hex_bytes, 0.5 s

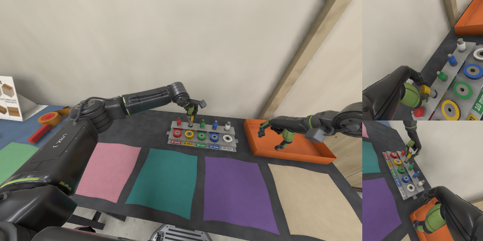R 344 380 287, 0 100 0, -41 0 91, 52, tips 15 13 125, 24 80 126, 6 81 126, -10 40 66, -21 39 59. L 55 441 491, 0 100 -1, -54 -1 -84, 17, tips 14 -29 124, 24 -61 126, 6 -61 125, -10 -43 56, -22 -42 51. Base. Head 9 43. Camera 1398, 0 69 72, 100 0 0

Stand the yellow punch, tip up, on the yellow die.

8008008008008008007588008008008008008008008008008008008008008008007F180B832814862800F9E800800800800800800800800800800800800800800800800800800800800
